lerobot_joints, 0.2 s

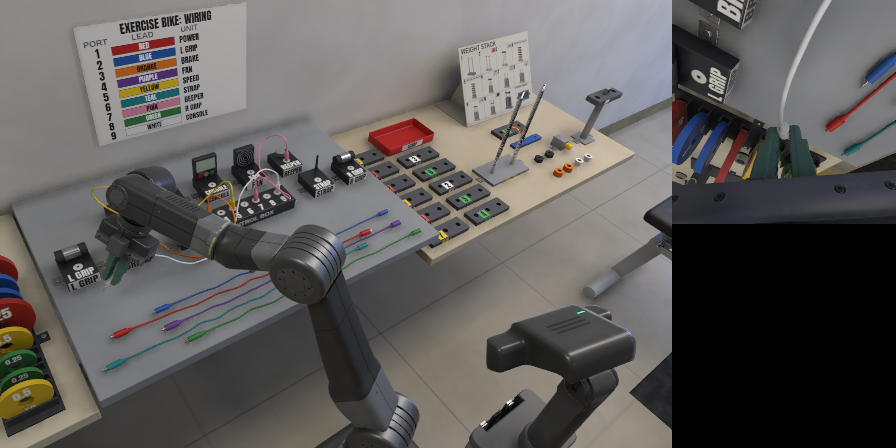R joints -29 35 49 25 82 85, 593 332 93, 0 47 -88, -84 -48 -26, 10. Torso joints 220. Base. Camera -215 483 974, 54 -50 -68, -60 -79 12
{"j1.pos": -28.8, "j2.pos": 35.4, "j3.pos": 48.6, "j4.pos": 24.8, "j5.pos": 82.2, "j6.pos": 85.5, "grip.pos": 10, "t1.pos": 219.9, "forward.pos": 0.0, "left.pos": 0.0, "turn_left.pos": 0.0}

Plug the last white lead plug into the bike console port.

{"j1.pos": -28.9, "j2.pos": 35.1, "j3.pos": 44.3, "j4.pos": 17.6, "j5.pos": 86.5, "j6.pos": 79.5, "grip.pos": 0, "t1.pos": 220.0, "forward.pos": -0.1, "left.pos": 0.0, "turn_left.pos": 0.0}
